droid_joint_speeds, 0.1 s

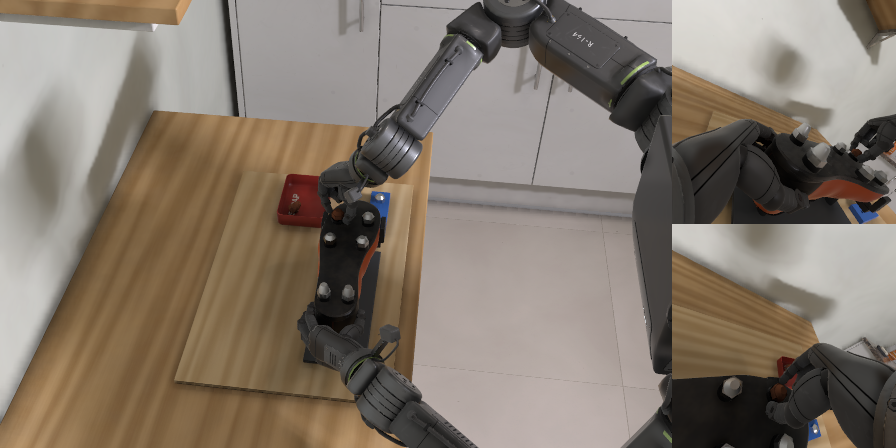R joints 109 43 -127 107 58 -71 109, 556 -236 151, 0 1 -100, 82 -57 -1, 15, tips 13 20 104, 13 59 105, 6 36 62, -8 34 56, -18 33 50. L joints 18 14 -34 93 61 -29 41, 533 -59 107, -1 -97 -26, -100 1 0, 59, tips 13 -5 105, 17 -77 106, 3 -76 105, -10 -74 102, -23 -73 92. Torso joints 714. Base. Camera 408 816 1118, 10 -72 -68, -99 -14 0

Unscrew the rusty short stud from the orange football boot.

[0.23, -0.82, -0.57, -0.74, 1.28, -0.26, 1.20, 0.81, 0.000, 0.000, 0.000, 0.000, 0.000, 0.000, 0.000, 0.000, 0.000, 0.000, 0.000, 0.000, 0.000, 0.000, 0.000, 0.00, 0.00, -0.02, -0.03, 0.04, 0.03, -0.05, 0.45, 0.000, 0.000, 0.000, 0.000, 0.000, 0.000, 0.000, 0.000, 0.000, 0.000, 0.000, 0.000, 0.000, 0.000, 0.000, 0.013, 0.000, 0.000, 0.00]
